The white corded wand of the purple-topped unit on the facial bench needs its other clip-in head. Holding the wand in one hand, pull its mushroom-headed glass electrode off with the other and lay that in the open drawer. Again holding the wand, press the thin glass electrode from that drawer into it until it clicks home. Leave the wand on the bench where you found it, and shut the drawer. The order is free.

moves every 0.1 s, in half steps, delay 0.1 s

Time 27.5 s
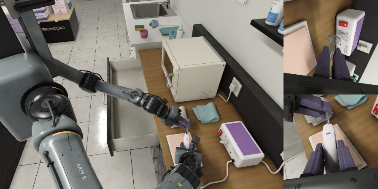C543 R542679361517557580598500480029e481598262 L549680388581557484555418487011e425650440

L505498525
L504500517
hold
L500500500
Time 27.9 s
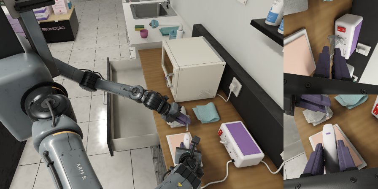C543 R542679361517557580598500480029e481598262 L550680392581557484555418487011e425649441

hold
hold
Le510486518
Le520470532
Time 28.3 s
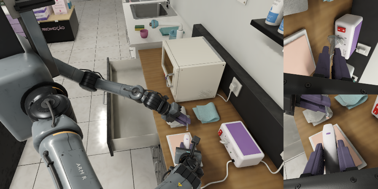C543 R542679361517557580598500480029e481598262 L550680392581557484555418487011e426648443

Le521462534
Le523460530
Le524458527
L499500498e523454523
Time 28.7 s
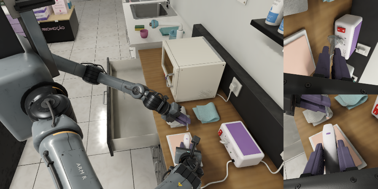C543 R542680361517557580598500480029e481598262 L550680392581557484555418487011e431639450

L488500503499500503500e511468526
L472500509501500504500
L448504519500500507500
L423504526498498511500
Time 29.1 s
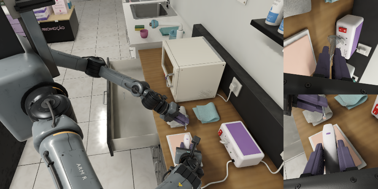C543 R542679361517557580598500480029e481598262 L546680394580558484557419487011e430637457

L411504537499498513500
L407506544500496514500
L407510552499496516500
L411512558498496518500
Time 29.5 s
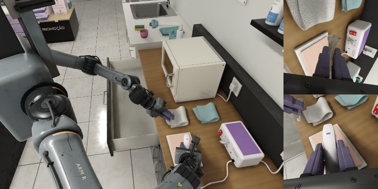C543 R542679361517557580598500480029e481598262 L526681403574566486565425489011e418644471

L417514567499496520500e449520542
L422516573499496520500e451512541
L424518576499496520500
L425518578499494520500e455500541
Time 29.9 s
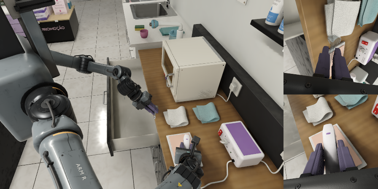C543 R542679361517557580598500480029e481598262 L507684418564575487575434492011e406647480

L428520579499494520500e461488546
L430518582499496520500e460484544
L432518585500496522500e460478544
L434520584500494522500e465456555
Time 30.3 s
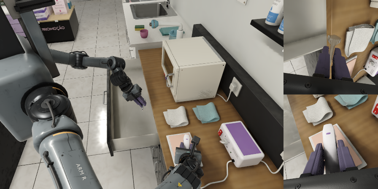C543 R542679361517557580598500480029e481598262 L491688436553584489584446495011e396644491

L438518586500494522500e468434566
L438518591500494522500e466428560
L442518593500494522500e465432551
L444518592500494522500e467442540
